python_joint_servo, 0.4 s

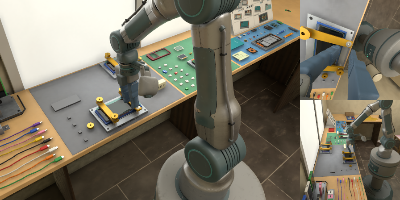R joints 23 14 123 0 57 -91, 366 -142 78, -22 9 -97, -91 35 23, 28. Torso joints 38. Base. Camera 22 474 760, 30 -67 -68, -88 -47 6
arm.servo_j([0.395, 0.241, 2.146, -0.005, 0.987, -1.592])
arm.gripper.move(0.028)
torso.move(0.038)
base.move(0.000, 0.000, 0.000)

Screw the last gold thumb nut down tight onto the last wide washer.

arm.servo_j([0.162, 0.228, 2.133, 0.002, 0.870, -1.571])
arm.gripper.move(0.031)
